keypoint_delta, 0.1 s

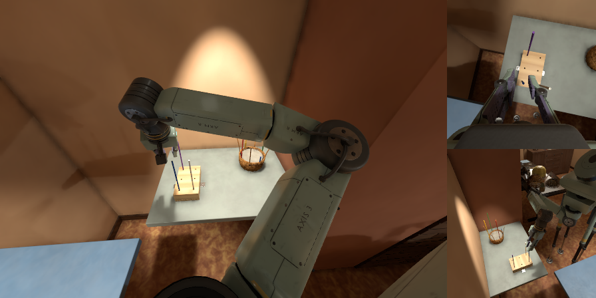R -187 328 390, -14 89 43, 96 2 27, 26. Base. Head -24 38. Camera 577, 0 62 79, 100 0 0

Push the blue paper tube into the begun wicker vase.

R499526500502501501502500501 B500500500
